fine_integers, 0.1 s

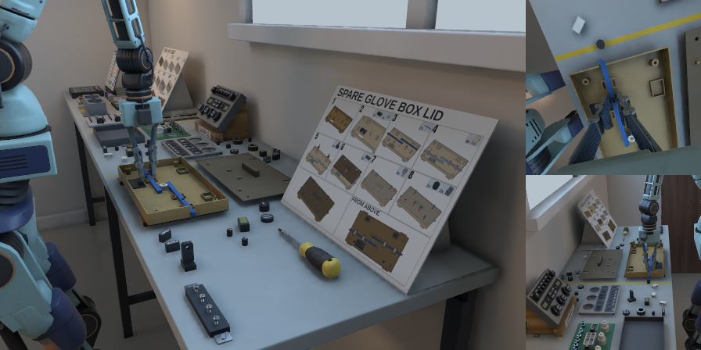R 316 56 41, 1 0 -100, 100 -1 1, 16. Base. Camera 87 -1110 422, 41 85 -33, 90 -44 -1
31553,5605,4077,22252,22082,22,1643,0,0,0

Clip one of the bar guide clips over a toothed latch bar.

31487,5730,5877,22244,22083,52,1642,-3,2,0
